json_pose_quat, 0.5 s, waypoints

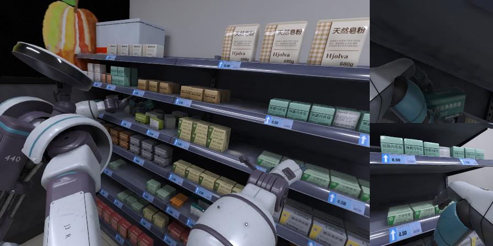R 530 -727 1164, 73 26 -63, 63 -60 49, 119, tips 21 -14 152, 30 130 154, 6 130 154. L 830 295 1228, 60 -74 -29, -75 -39 -54, 34, tips 21 -31 153, 30 -89 154, 5 -83 154. Base. Camera -184 -778 1501, 80 54 -26, 57 -81 10
{"right": {"position": [0.530, -0.727, 1.164], "rotation": [0.072, 0.788, 0.440, 0.425], "gripper": 0.119, "thumb": [0.021, -0.014, 0.152], "index": [0.030, 0.130, 0.154], "middle": [0.006, 0.130, 0.154]}, "left": {"position": [0.830, 0.295, 1.228], "rotation": [0.088, 0.592, -0.545, 0.587], "gripper": 0.034, "thumb": [0.021, -0.031, 0.153], "index": [0.030, -0.089, 0.154], "middle": [0.005, -0.083, 0.154]}, "base": [0.000, 0.000, 0.000]}

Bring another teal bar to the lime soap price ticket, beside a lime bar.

{"right": {"position": [0.530, -0.727, 1.165], "middle": [0.006, 0.130, 0.155]}, "left": {"position": [0.749, 0.337, 1.216], "rotation": [0.144, 0.682, -0.530, 0.483], "gripper": 0.019, "thumb": [0.024, -0.055, 0.146], "index": [0.029, -0.077, 0.152], "middle": [0.006, -0.074, 0.151]}}
